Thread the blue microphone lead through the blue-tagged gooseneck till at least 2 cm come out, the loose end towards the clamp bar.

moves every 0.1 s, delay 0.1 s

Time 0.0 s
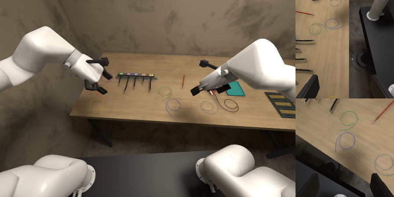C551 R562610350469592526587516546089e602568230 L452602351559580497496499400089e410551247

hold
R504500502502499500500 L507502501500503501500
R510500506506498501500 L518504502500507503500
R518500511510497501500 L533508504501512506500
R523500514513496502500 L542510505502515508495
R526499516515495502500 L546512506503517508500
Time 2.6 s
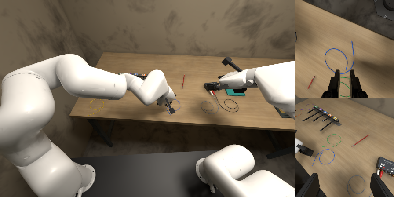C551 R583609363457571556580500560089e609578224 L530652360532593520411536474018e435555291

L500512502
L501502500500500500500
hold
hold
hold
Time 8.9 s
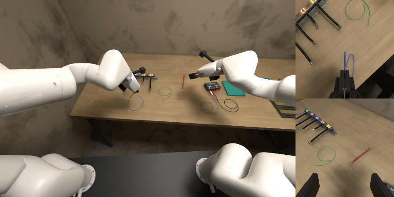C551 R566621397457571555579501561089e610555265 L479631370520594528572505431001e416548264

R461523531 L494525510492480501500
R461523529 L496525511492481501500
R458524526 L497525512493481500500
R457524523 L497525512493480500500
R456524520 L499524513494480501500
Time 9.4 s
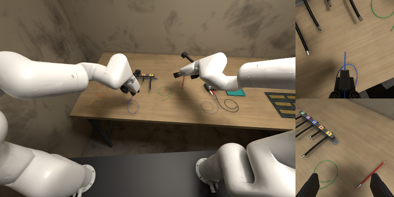C551 R549631410457571555579501561089e602552285 L476642374512597521590499455001e420548274

R455524519 L498523515494480501500
R454525516 L498523516493480502500
R453526514 L497521518494480502500
R453526512 L498519520494480502500
R454525510501502499500 L497517521495481502500
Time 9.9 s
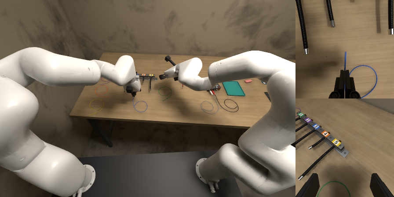C551 R527643418457571556579501561089e591555305 L475653382503599513599498488001e424552288

R462521506 L498512524497487502500
R474514503 L499508522e510511519
R489508502500501500500 L500504516500499500500
hold
L500500501500500500500
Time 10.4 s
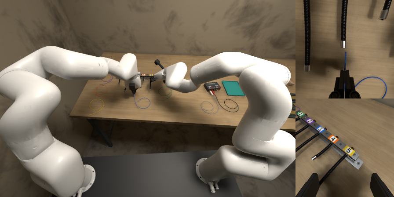C551 R513651420458571556580500560089e579559315 L474658391500600508600500504001e429557299

R500501500 L501499500
hold
hold
hold
L499500502501499500500
L498500503502497500500
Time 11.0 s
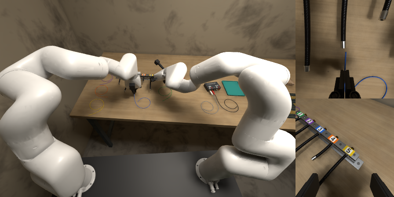C551 R513651421458571557580500560089e579559316 L474658392500600509600500504001e429557299

hold
L499499501
hold
hold
hold
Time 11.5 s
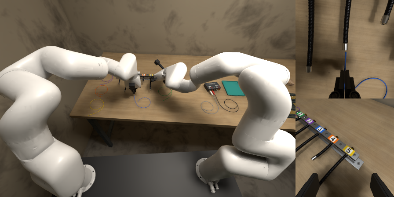C551 R513651421458571557580500560089e579559316 L474658393500599510600500506001e429557299

L499501500
L499502501
L499502503
L500501506
L500500510
L500500514
L499499517
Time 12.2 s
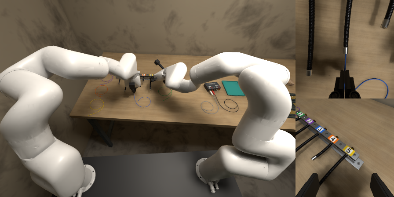C551 R513651421458571557580500560089e579559316 L474658395500599510600500506001e429558302

L500499517
L500500511
L501500506500500500521
L500499502
hold
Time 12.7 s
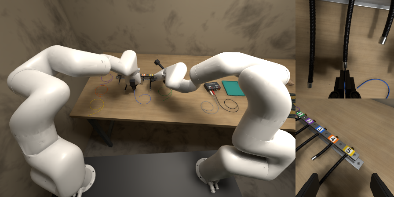C551 R513651421458571557580500560089e579559316 L474658401500599510600500506011e430560305

hold
L500500500501500500500
L500498498506500501500
L500496496512500501500
L501495492517501501500
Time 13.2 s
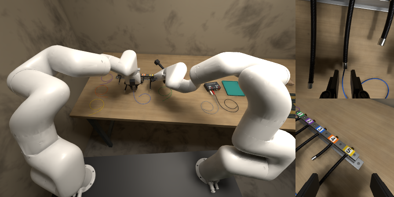C551 R513651420458571557580500560089e579559315 L473658401499599513600500506022e430560304

L500496490519501501500
L500498487520501501500
L502498484520501501500
L502500482518501501500
L502500484515501501500
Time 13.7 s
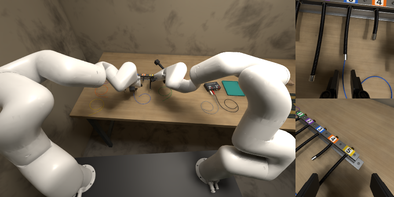C551 R513651421458571557580500560089e579559316 L474656396497591542600500505022e428554292

L501501490509500500500
hold
hold
hold
hold
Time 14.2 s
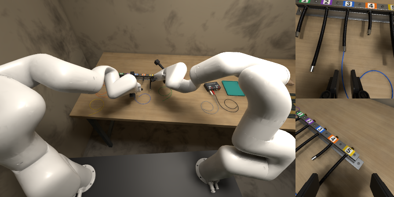C551 R513651421458571557580500560089e579559316 L474656391498584555600500505022e427552288

L499505494502497498500
L498509489504493495500
L498514486505491493500
L499512492506490493500
L499512494505492494500
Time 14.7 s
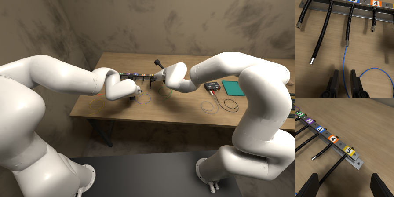C551 R513651421458571557580500560089e579559315 L474659388498581558599494512022e428552287

L501509497503494496500
L500503500502496498500
hold
L500500500
L500500501500500500478
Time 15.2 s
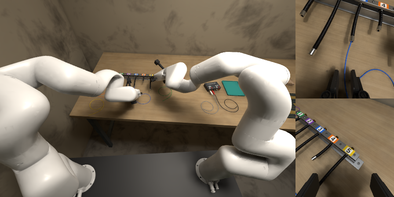C551 R513651421458571557580500560089e579559316 L474663387497578562597487520022e429552288

L500500500
hold
hold
L500500500499501500500
L500498500495504502500
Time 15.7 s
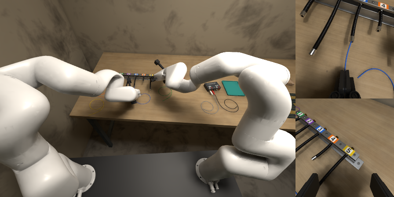C551 R513651421458571557580500560089e579559316 L474663387497578562597487520001e429552288

L500496502491507504500
L501493509489509505500
L501493516489509505500
L500494521490508505500
L500496521492506504500
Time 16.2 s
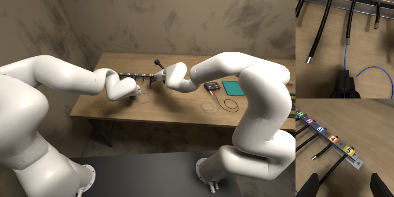C551 R513651421458571557580500560089e579559316 L474660391498587550599497510001e429553291

L500497522495504502500
L499497523
L499499518
L500499511500500500521
hold
